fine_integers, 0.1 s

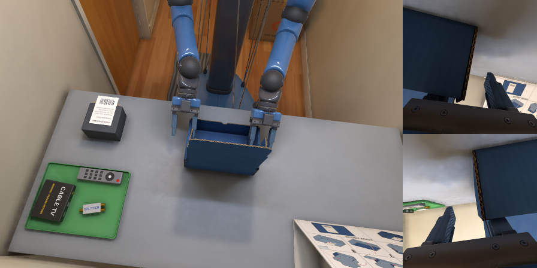R 553 -139 73, 84 1 -54, -3 100 -2, 56. L 556 134 58, 82 -2 -57, -1 100 -5, 57. Base. Camera 923 -73 896, -41 0 -91, -11 99 5
55287,-13947,7289,-481,21370,-55,5630,55589,13351,5841,-331,21794,-476,5653,0,0,0

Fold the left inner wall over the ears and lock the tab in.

55291,-13199,7632,-504,21371,-39,5621,55557,12802,6117,-316,21789,-465,5634,-12,0,1
